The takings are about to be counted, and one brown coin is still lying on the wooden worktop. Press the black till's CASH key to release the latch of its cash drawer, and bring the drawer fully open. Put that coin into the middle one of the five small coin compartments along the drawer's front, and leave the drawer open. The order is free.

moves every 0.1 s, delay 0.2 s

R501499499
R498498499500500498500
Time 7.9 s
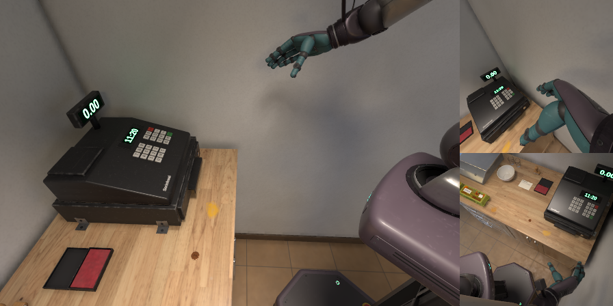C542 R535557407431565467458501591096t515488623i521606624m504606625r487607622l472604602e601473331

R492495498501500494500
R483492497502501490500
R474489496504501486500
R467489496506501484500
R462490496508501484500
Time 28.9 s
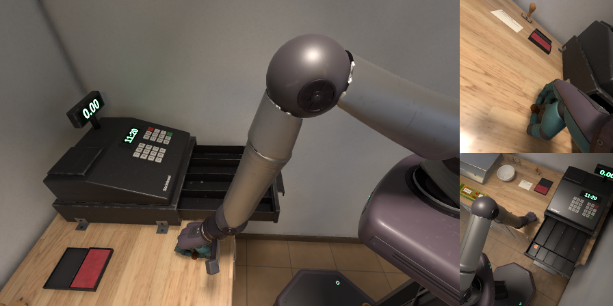C542 R470663321499600500401499515012t517525606i518560607m506544574r490540566l478539560e524528318

R502497500i501494498m500500497r500500497l501501497
R502492500t500502498m500500497r500500497
R502486500m500500497r500500497l500500498
R502477500
R502467500m500500497r500501497l500500498
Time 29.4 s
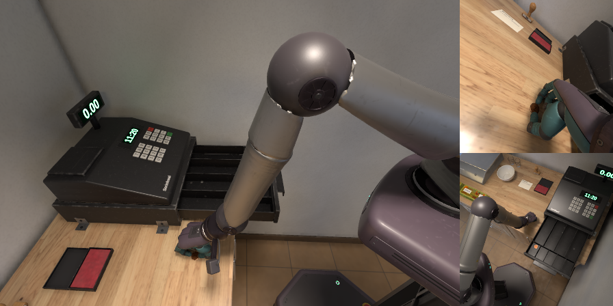C542 R471663321500600500401500515010t518527607i519561608m506544569r490540561l479540555e525527318

R502462500
R502463500m500500497l500501498
R502471499r499501498
R501482499
Rt499502499m500501499r500501499l500501499
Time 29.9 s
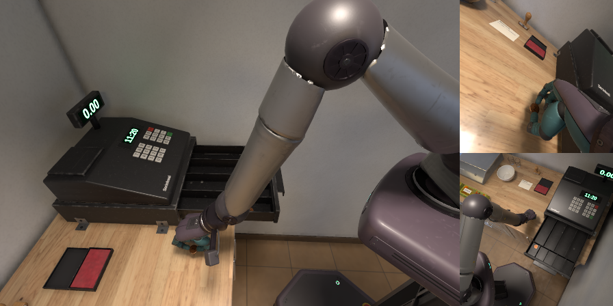C542 R471651321500600500401500515010t518527607i519561608m506544565r490541558l479540552e530517317

hold
Rm500501499r500502499
hold
R502497500
R502487501501501502500
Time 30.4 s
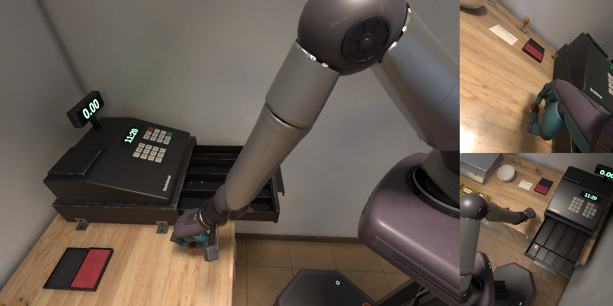C542 R471647321500600500401500515011t517527607i519561608m506545563r490542556l478542551e532513317

R503474503502503504500
R507460510503505508500
R513454520505508511500
R520460536506510514500
R526471550507512516500
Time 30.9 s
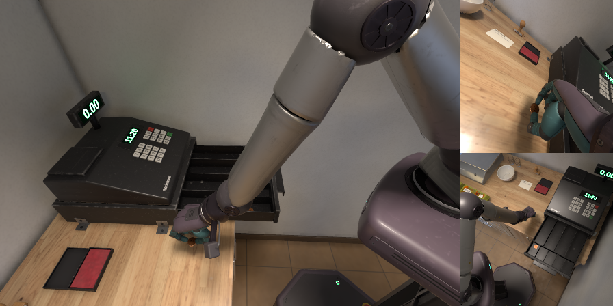C542 R472638323495600502402494519011t517527607i519561608m506545563r490543556l478542551e537506314

R530483561507512517500e502496515
R532491565507512517500
R533496566506512516500
R534498564506512515500
R536500563505511512500
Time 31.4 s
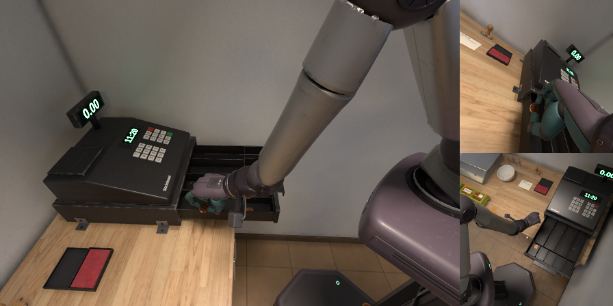C542 R480629342476596512409473531011t517527607i519561608m506545563r490543556l478542551e540502317

R538500561503510510500
R539501558501509506500
R541501556500508504500
R542501554499507501500e504507536
R543503551499507500500
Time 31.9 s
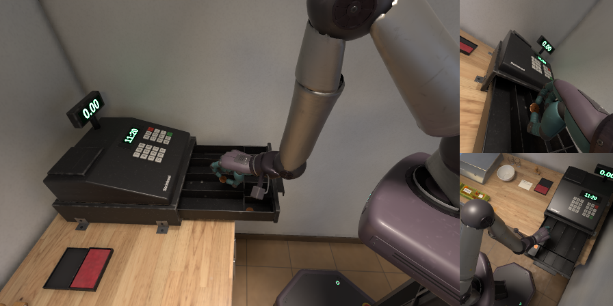C542 R493628368463590522420457542011t517527607i519561608m506545563r490543556l478542551e536508331

R543507540
R543514528499504499500
R536521515499502500500
R528527508
R518531503
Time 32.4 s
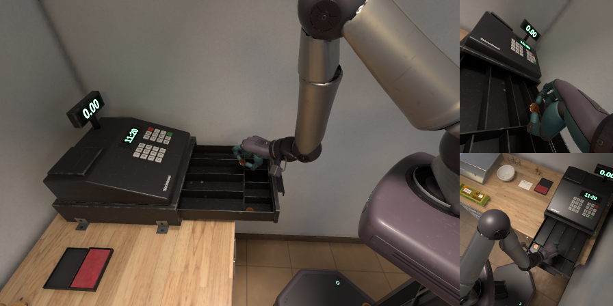C542 R509631387464590524424457549011t517527607i519561608m506545563r490543556l478542551e537512346

R510532501
R505529500
R503526500
R502522499
R502520500
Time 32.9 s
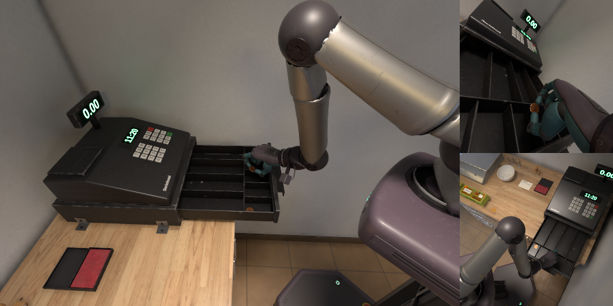C542 R517644389465590524425457550011t517527607i519561608m506545563r490543556l478542551e532527354

R502513500
hold
hold
Re498501497
hold
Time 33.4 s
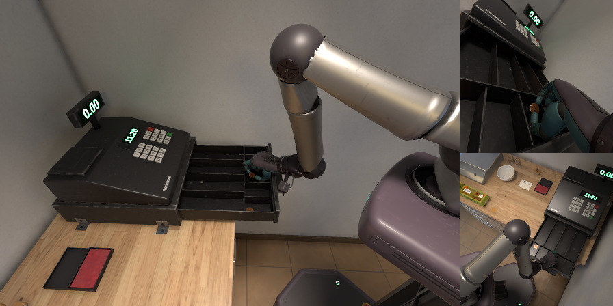C542 R517650389465590524425457550011t517527607i519561608m506545563r490543556l478542551e531533356

hold
hold
Rt500501499i500497498
Rt499500500i500499500
Rt500498500i500502500
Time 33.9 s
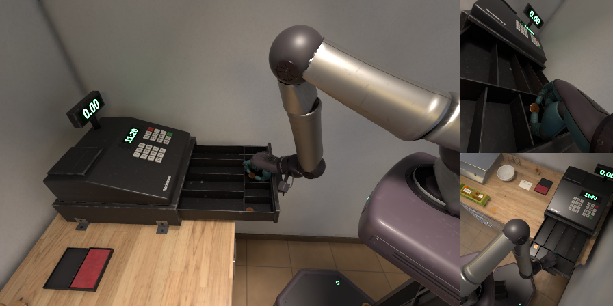C542 R517650389465590524425457550011t517527607i519561608m506545563r490543556l478542551e530533355

Rt500495501i500505500
Rt499493500i499509500m500499503r500499502l500499501
Rt499494499m500499507r500496504l501497503
Ri499504499m500498507r500499505l501498505
Rm500500506r500499503
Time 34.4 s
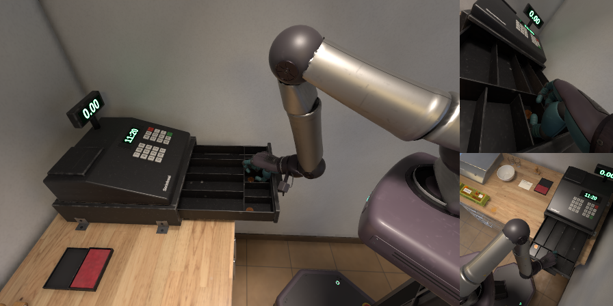C542 R517650389465590524425457550018t517522608i518566608m506545563r490543556l478541551e530533355

R502495500t500500499m500500505r500501504l500500502
R502488500r500500504l500500502
R501478500t500501499
R501471500t501505500l500500502
R500466499r500500502
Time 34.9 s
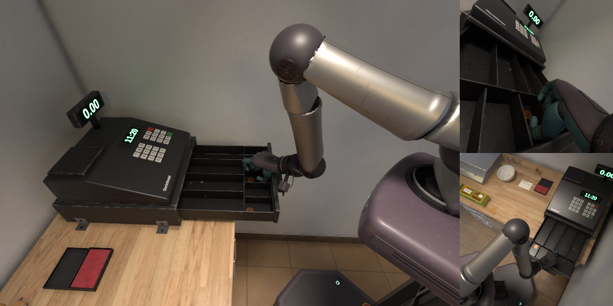C542 R517649389465590524425457550022t516519606i517570607m506543573r490541563l478539556e531532355

R500463499r500499501l500500502
R499464499r500499501
R500469500l501500501
R500478500
hold
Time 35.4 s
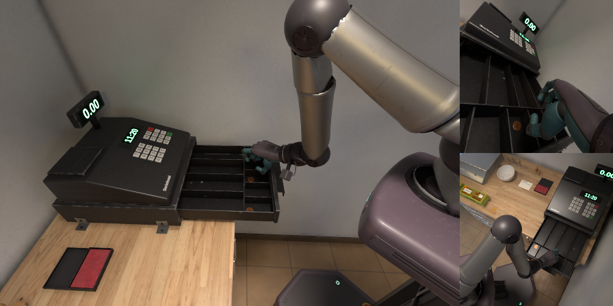C542 R516636389465590524425457550017t517524606i517570607m506543574r490540566l478539559e536518351

hold
hold
hold
R504488498502500503500t499494500i499506500
R507477496504501506500t498487509i498516512e505489493
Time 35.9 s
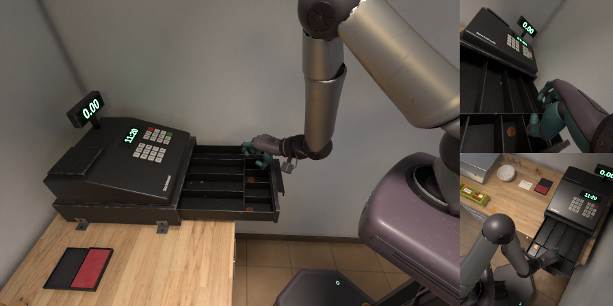C542 R516630389465590524425457550017t517524606i517570607m506543574r490540566l479539559e539512349

R511463493506501509500t498484516i498517518e509483490
R513454491508502512500t498485516
R514449490509502513500t501491509i500505505
R514450490509502513500t501497503i500502501
R512456491508501511500t501499501
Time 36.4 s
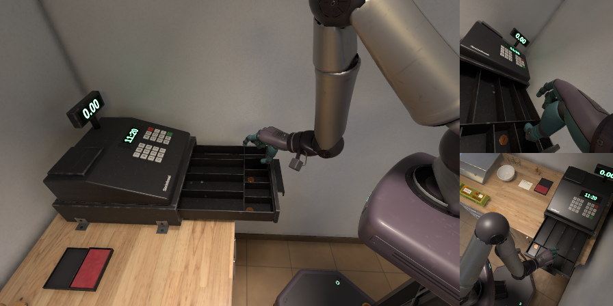C542 R519618387456584531430446548045t515505623i515589625m506543574r490540566l479539559e541507347

R510466493506501509500t499499500
R507478496
hold
R503495499501500502500
hold
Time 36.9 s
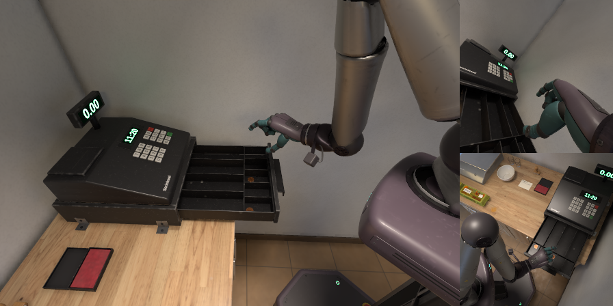C542 R522603385447575539439434544049t515503624i515591625m506543574r490540566l479539559e547500344

hold
hold
hold
R501500500
hold
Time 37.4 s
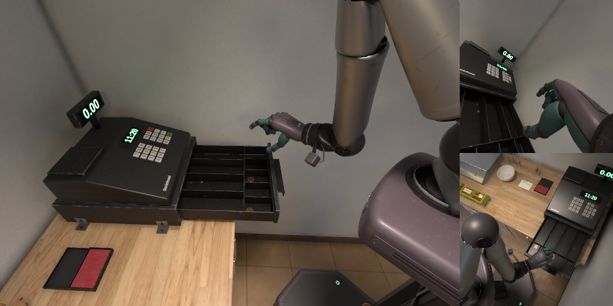C542 R522603385446574539440433543049t515503624i515591625m506543574r490540566l479539559e547500344

hold
hold
hold
hold
hold
